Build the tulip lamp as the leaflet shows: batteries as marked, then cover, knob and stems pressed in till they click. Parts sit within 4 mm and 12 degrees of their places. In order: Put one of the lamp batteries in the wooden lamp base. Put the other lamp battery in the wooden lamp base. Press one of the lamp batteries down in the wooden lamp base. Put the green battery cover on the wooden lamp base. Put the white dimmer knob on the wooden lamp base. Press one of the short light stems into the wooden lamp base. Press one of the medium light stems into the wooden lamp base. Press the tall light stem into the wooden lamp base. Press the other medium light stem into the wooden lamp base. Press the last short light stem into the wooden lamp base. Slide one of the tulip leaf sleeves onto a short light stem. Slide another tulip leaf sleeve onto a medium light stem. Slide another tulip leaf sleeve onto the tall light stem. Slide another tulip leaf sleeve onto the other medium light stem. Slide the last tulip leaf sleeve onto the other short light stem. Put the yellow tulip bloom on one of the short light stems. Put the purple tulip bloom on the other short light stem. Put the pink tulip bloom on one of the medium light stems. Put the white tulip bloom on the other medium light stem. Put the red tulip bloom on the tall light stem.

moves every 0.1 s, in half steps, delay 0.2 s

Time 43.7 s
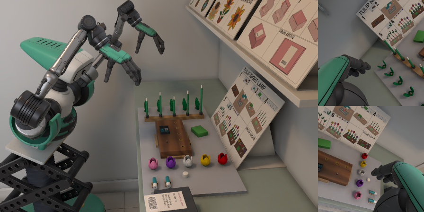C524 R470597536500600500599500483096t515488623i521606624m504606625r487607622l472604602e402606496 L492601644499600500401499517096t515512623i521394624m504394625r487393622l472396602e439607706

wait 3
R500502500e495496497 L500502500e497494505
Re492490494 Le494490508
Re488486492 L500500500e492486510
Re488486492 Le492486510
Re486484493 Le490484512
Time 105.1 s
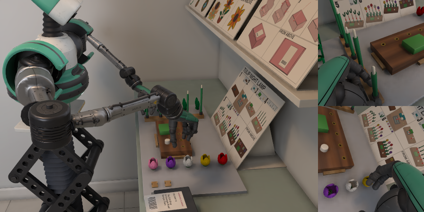C524 R521639501500600499565500576047t515516625i524577625m506578626r490540566l479539559e439588432 L488665612495585447400500509012t515472624i515434625m506456574r490460566l478461560e406582682

Lt500496500i500504500
Lt500496500i501504500
Lt500496500i501505500
Lt500496500i501505500
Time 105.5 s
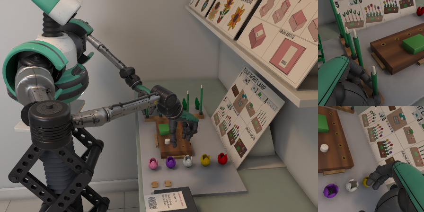C524 R521639501500600499565500576047t515516625i524577625m506578626r490540566l479539559e439588432 L488665612495585447400500509003t515466624i515440625m506457574r490460566l478461560e406582682

Lt500496500i500505500
Lt500497499i500502499
Lt501493497i501506497m500500498r500500498l501500499
Lt501489496i502510496m500500497r500500497l501500497
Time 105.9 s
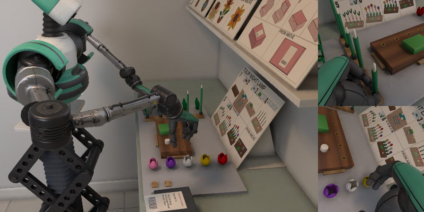C524 R521639501500600499565500576047t515516625i524577625m506578626r490540566l479539559e439588432 L488665612495585447400500509000t515464625i516443626m506457574r490460566l478461560e406582682

Lm500500497r500500497
L500488500m500500497r500500497l501500497
L500466500m500500497r500500497
L500440500502504500500m500500497r500500497l500500498
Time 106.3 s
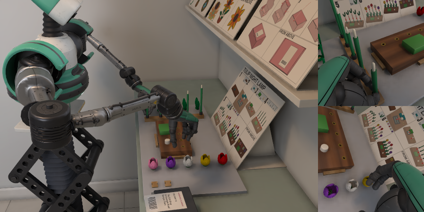C524 R521639501500600499565500576047t515516625i524577625m506578626r490540566l479539559e439588432 L488665612495585447400500509000t515463624i516444625m506456571r490460563l479461556e406582682

L502416500500510500500m500500497r500500497l500500498
R500500500 L503400494500516500500e467498493
L507390487500522500500m500500497r500499497l500499498
L520404462500518500500
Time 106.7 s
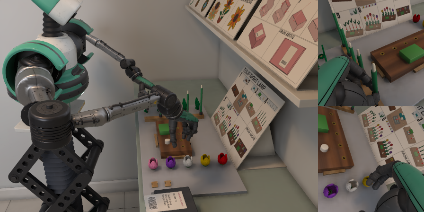C524 R521639501500600499565500576047t515516625i524577625m506578626r490540566l479539559e439588432 L488652613493585447401500513000t515463624i517444625m506456567r490460559l479460554e401580681

L535438431498508502500m500500497l500499498
L549470406498498502500
L554490397500494502500m500499498r499499499l500499499
L554496393500494500500
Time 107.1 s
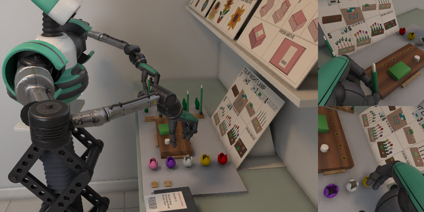C524 R520639501500600499565500576047t515516625i524577625m506578626r490540566l479539559e439588432 L492636603488585448402499522000t515463624i517444625m507456564r490459557l478459552e404580682

L552500393500494498500
L552500395498492498500r500498499
L552500395498492500500e633496451
L552500395500492500500e629496438
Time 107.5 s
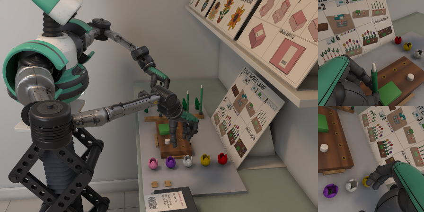C524 R521640501500600499565501576047t515516625i524577625m506578626r490540566l479539559e439588432 L505635580490585448402499518000t515463624i517444625m507455563r490458556l478458551e437581679

L555500393500494498500
L553502393500494498500
L554500395500492498500
L550512400
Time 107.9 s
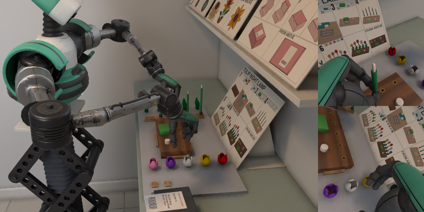C524 R521640501500600499565501576047t515516625i524577625m506578626r490540566l479539559e439588432 L515636558491585447401499514000t515463624i517444625m507455563r490457556l478458551e461581665

L547536410500494500500e569524414
L534568435500494500500e547536430
L517590467e522548456
L505592492e504550480
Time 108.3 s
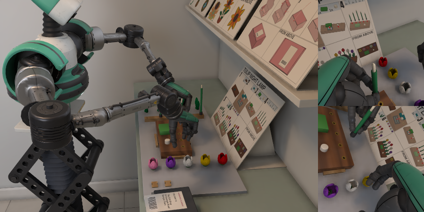C524 R521640501500600499565500576047t515516625i524577625m506578626r490540566l479539559e439588432 L524640542493585447401498510000t515463624i517444625m507455563r490457556l478458551e473584652

L500572502e497540492
L500544504e496524498
hold
hold
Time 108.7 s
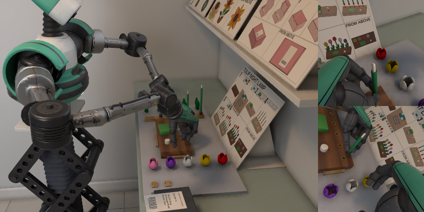C524 R521639501500600499565500576047t515516625i524577625m506578626r490540566l479539559e439588432 L525655539494585447400498509000t515463624i517444625m507455563r490457556l478458551e476592645

hold
hold
L500508502498500496500
L498516502497500492500
L498522502
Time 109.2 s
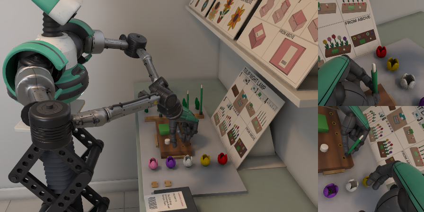C524 R521640501500600499565500576047t515516625i524577625m506578626r490540566l479539559e439588432 L525657539494585447400499509000t515463624i517444625m507455563r490457556l478458551e476593645

L498522502
L500524500
L498524500
L498522500
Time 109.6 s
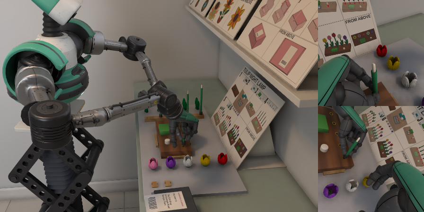C524 R521640501500600499565500576047t515516625i524577625m506578626r490540566l479539559e439588432 L525660539497584446400502509000t515463624i517444625m507455563r490457556l478458551e475597646

L500526502500500500500
L500526502
hold
L500514500
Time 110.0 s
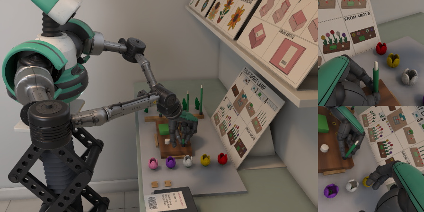C524 R520639501500600499565500576047t515516625i524577625m506578626r490540566l479539559e439588432 L525663539498583445400503509000t517463624i517444625m507455563r490457556l478458551e474599645

L500506498
L500500498
L500494500e504488500
L500494500
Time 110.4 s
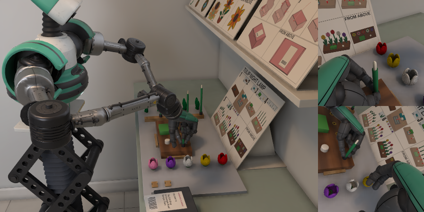C524 R520640501500600499565500576047t515516625i524577625m506578626r490540566l479539559e439588432 L525663540498583445400503509000t517463624i517444625m507455563r490457556l478458551e474599646

hold
hold
hold
Lt501495498i501505498
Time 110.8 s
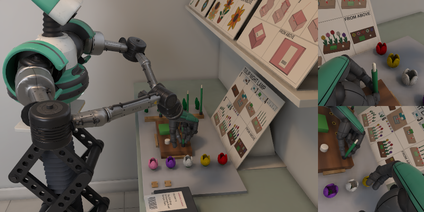C524 R521639501500600499565500576047t515516625i524577625m506578626r490540566l479539559e439588432 L525662539497584446400503509000t516463624i516444625m507455563r490457556l478458551e474598645

Lt501500500i500501500
Lt500501500i500499500
Lt500501500i500498500
Lt500502500i500498500
Lt500502500i500497500
Lt500507500i499493500m500502503r500501504l501502502
Li499493500m500503505l501503503
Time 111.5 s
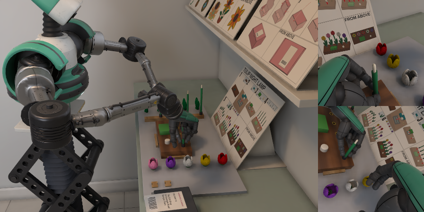C524 R521639501500600499565500576047t515516625i524577625m506578626r490540566l479539559e439588432 L525662539497584445400503509003t516466624i517441625m507455563r490457556l478458551e474598645

Li499495500m500501507r500502507l500502505
hold
Lm500500504r500499503l501500503
Lm500500502r500500502l501500502
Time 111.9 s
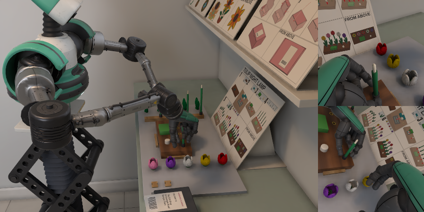C524 R521640501500600499565500576047t515516625i524577625m506578626r490540566l479539559e439588432 L525662539497584446400503509011t515472624i516434625m507457570r490459563l478461556e474598646

L499488506m500500502r500500502
L500470518m500500502l500500502
L501442526r500501501
L501418528m500499502r500501501
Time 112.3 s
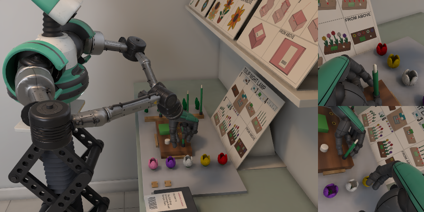C524 R521640501500600499565500576047t515516625i524577625m506578626r490540566l479539559e439588432 L524661540497584445400503509012t515472624i515434625m507457572r490459565l479461558e474597646

L500400522e493438529
L498390520e492432525
L491404535502500502500
L482432567
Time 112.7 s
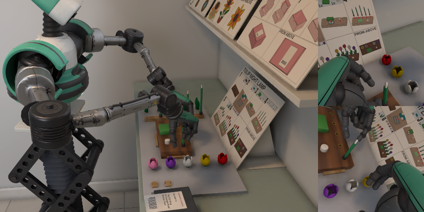C524 R521640501500600499565500576047t515516625i524577625m506578626r490540566l479539559e439588432 L525641546498584446400503509012t515472624i515434625m507457574r490460566l479461559e472585653

L473466596
L469484612500502502500
L469496616
L469500614
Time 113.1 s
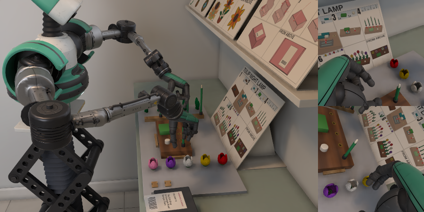C524 R521640501500600500565500576047t515516625i524577625m506578626r490540566l479539559e439588432 L521632559497584446400502509012t515472624i515434625m507457574r490460566l479461559e464580663

L469502612502500502500
L469502614502500504500
L469502616
L469502616
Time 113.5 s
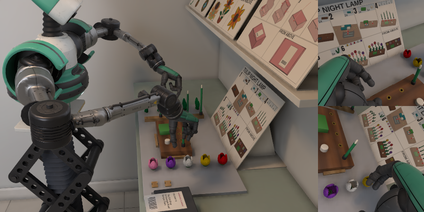C524 R521640501500600500565500576047t515516625i524577625m506578626r490540566l479539559e439588432 L514632585496585447400501509012t515472624i515434625m507457574r490460566l479461559e437580678

L469502616
L469504614e397506506
Re500502500 L472524602e417512502
L478556580502502502500
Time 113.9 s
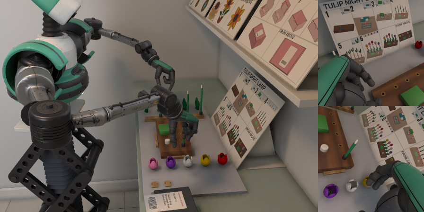C524 R521639501500600500565500576047t515516625i524577625m506578626r490540566l479539559e439588432 L508632605495584447400500509012t515472624i515434625m507457574r490460566l479461559e420580682

L487582551
L494602525502500502500
L499592508
L500568500
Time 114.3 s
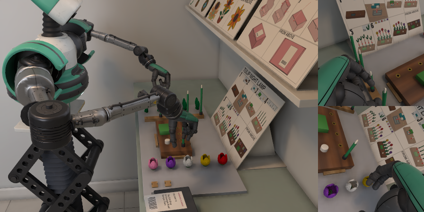C524 R521639501500600499565500576047t515516625i524577625m506578626r490540566l479539559e439588432 L504644619494585447400499510012t515472624i515434625m507457574r490460566l479461559e409581682

L498540500
hold
L500502502
hold
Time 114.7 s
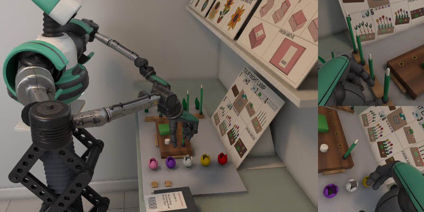C524 R521640501500600499565500576047t515516625i524577625m506578626r490540566l479539559e439588432 L504656619494585447400499510012t515472624i515434625m507457574r490460566l479461559e414581682

hold
L500500500
hold
L498506496
L499518488
L498528480
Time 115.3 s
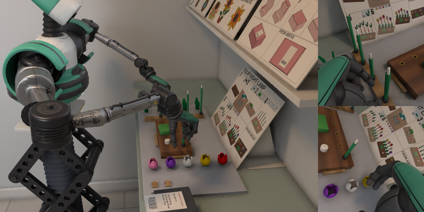C524 R521640501500600499565500576047t515516625i524577625m506578626r490540566l479539559e439588432 L504656619494585447400499509012t515472624i515434625m507457574r490460566l479461559e414581682

L498534478
L498534480
L498528484
L499518488
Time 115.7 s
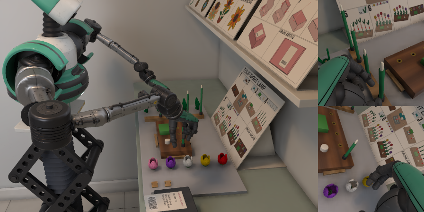C524 R521640501500600499565500576047t515516625i524577625m506578626r490540566l479539559e439588432 L504661616494585447400499509012t515472624i515434625m507457574r490460566l479461559e418582682

hold
hold
hold
L498500500t500498500i500503500
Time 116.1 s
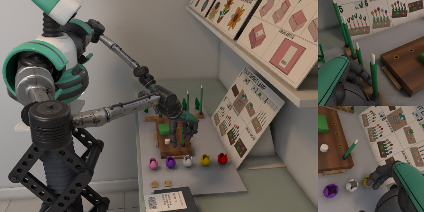C524 R521640501500600499565500576047t515516625i524577625m506578626r490540566l479539559e439588432 L504665614494585447400499509012t515472624i515434625m507457574r490460566l479461559e421582682

Lt500496500i500505500
Lt500496500i500505500
Lt499496500i500505500
Lt499496500i500505500
Lt500496500i501505500
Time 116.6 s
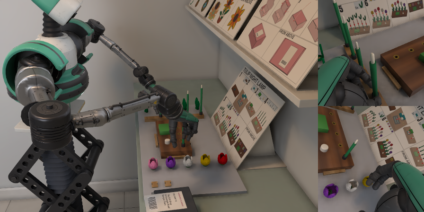C524 R521640501500600499565500576047t515516625i524577625m506578626r490540566l479539559e439588432 L504665614494585447400499509007t516469624i516438626m507457574r490460566l479461559e421582682

Lt500496500i501506500
Lt500496500i501506500
Lt500498499i500503499
Lt501494498i501506497m500500498r500500499l500499499
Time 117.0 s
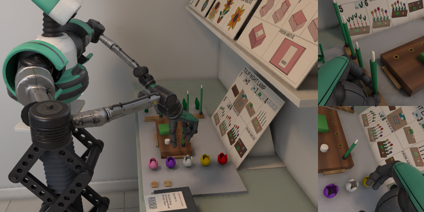C524 R521640501500600499565500576047t515516625i524577625m506578626r490540566l479539559e439588432 L504665614494585447400499509000t515465624i516443626m507457574r490460566l479461559e421582682

L500500500t501489496i502510495m500500497r500500497l501500497
Lt502488496i502510495m500500497l501499497
L500496500t502487496i502511496m500500497r500500497
L500478500t501488496m500500497r500500497l501500498
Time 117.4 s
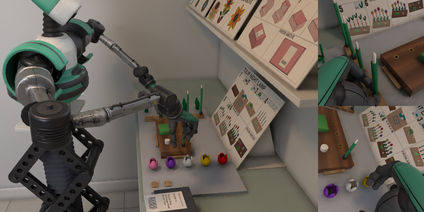C524 R521640501500600499565500576047t515516625i524577625m506578626r490540566l479539559e439588432 L504665614494585447400499509000t515465624i516446626m507456573r490460565l479461558e421582682

L500452500t501488497m500500497r500500497l500500498
L500424498t501489497m500500497r500500497l500500498
L503410490
L512420459i501513495m500500497r500499497l500499498
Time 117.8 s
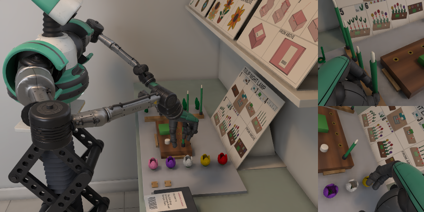C524 R521640501500600499565500576047t515516625i524577625m506578626r490540566l479539559e439588432 L504661614494585447400499509000t515464624i517445626m507456569r490460561l479460555e419582682

L523444426
L534472399m500500497l500499498
L539490391m500499498r499499499
L537498387e617496473
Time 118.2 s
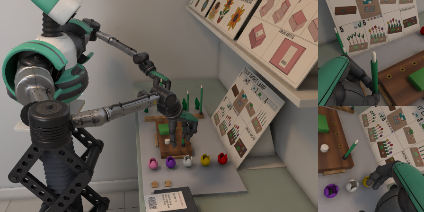C524 R520639501500600499565500576047t515516625i524577625m506578626r490540566l479539559e439588432 L506646607495585447400499509000t515464624i516445626m507456565r490459558l479459552e419581682

L535500387e618496461
L537498387m500499499r500499499l500499499
L535500385
L537500387
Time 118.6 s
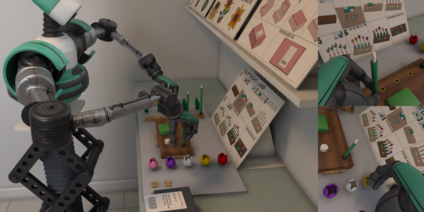C524 R521640501500600499565501576047t515516625i524577625m506578626r490540566l479539559e439588432 L514645585494585447400499510000t515464624i516445626m507455563r490459557l478459551e441581677

L537506391
L531530407e577524429
L523554428e558530437
L512560461e530534463
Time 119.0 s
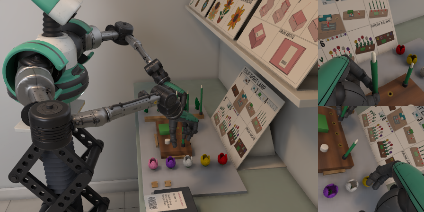C524 R521640501500600499565501576047t515516625i524577625m506578626r490540566l479539559e439588432 L521645562494585447400499510000t515464624i516445626m507454563r490458556l478458551e462583664

L503548486
L500528502
hold
hold
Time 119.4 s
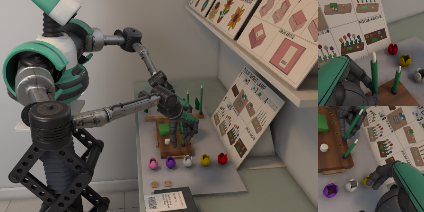C524 R521640501500600499565500576047t515516625i524577625m506578626r490540566l479539559e439588432 L524655552494585447400499509000t515464624i516445626m507454563r490458556l478458551e470589655

hold
L500508502498500500500
L498516504
L498522504
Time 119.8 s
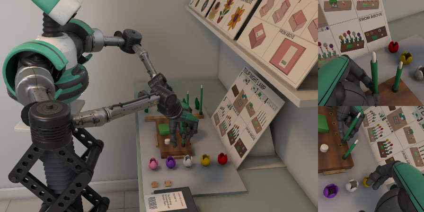C524 R521639501500600499565500576047t515516625i524577625m506578626r490540566l479539559e439588432 L524657552495585447400499509000t515464624i516445626m507454563r490458556l478458551e470590655

L500522502
L500522500
L500524500
L498524500
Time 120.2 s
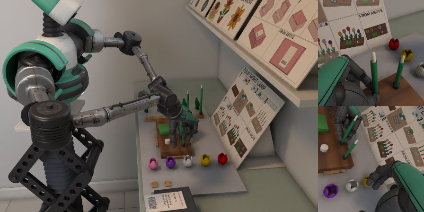C524 R521639501500600499565500576047t515516625i524577625m506578626r490540566l479539559e439588432 L524661552495584446400499509000t515464624i516445626m507454563r490458556l478458551e469593655

L498526502
L498526502
hold
L498516500
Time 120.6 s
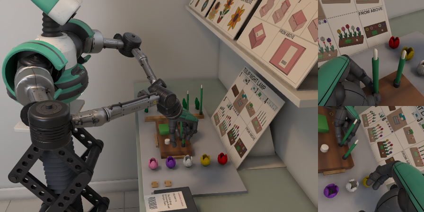C524 R520639501500600499565500576047t515516625i524577625m506578626r490540566l479539559e439588432 L524663552495584446400501509000t517464624i516446625m507454563r490458556l478458551e469595655

L498506500
L498500500
L498494500e504488498
hold
